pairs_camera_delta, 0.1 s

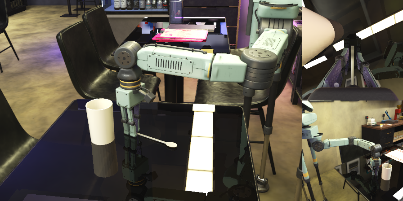R -57 89 1082, 3 90 42, 58 -36 73, 20. Camera 556, -3 -90 -42

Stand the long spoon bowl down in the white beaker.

position x=+0 y=+4 z=+2 rotation rx=+0.0 ry=+0.0 rz=-0.1 grip=-20
